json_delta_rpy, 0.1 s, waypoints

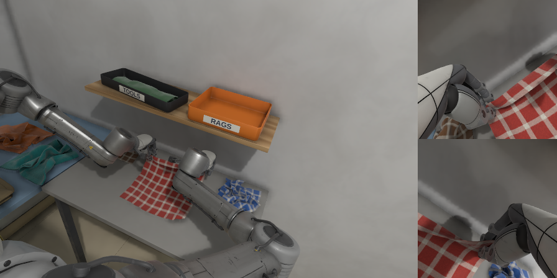R 736 -136 101, 23 0 -97, 97 0 23, 0, tips 17 43 135, 27 54 136, 6 52 135, -11 52 131. L 716 102 87, 24 0 -97, -97 0 -24, 0, tips 18 -45 133, 26 -59 135, 6 -59 136, -11 -53 132. Base. Camera 62 -352 752, 78 25 -57, 38 -91 13

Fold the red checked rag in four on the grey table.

{"right": {"position": {"x": 10.0, "y": -0.1, "z": 0.3}, "rotation": {"roll": 0.1, "pitch": -1.0, "yaw": 0.0}, "thumb": {"thumb_x": 2.6, "thumb_y": 22.3, "thumb_z": -8.9}, "index": {"index_x": -5.1, "index_y": -13.8, "index_z": -6.0}, "middle": {"middle_x": -0.6, "middle_y": -7.4, "middle_z": -4.0}, "ring": {"ring_x": 0.0, "ring_y": 0.7, "ring_z": 0.0}}, "left": {"position": {"x": 5.9, "y": 0.5, "z": 0.0}, "rotation": {"roll": 0.1, "pitch": -1.0, "yaw": 0.0}, "thumb": {"thumb_x": 1.9, "thumb_y": -18.1, "thumb_z": -7.9}, "index": {"index_x": -3.5, "index_y": 11.6, "index_z": -5.0}, "middle": {"middle_x": -0.1, "middle_y": 6.9, "middle_z": -3.2}, "ring": {"ring_x": 0.0, "ring_y": 0.2, "ring_z": -0.1}}, "base": {"forward": 0.0, "left": 0.4, "turn_left": 0.0}}
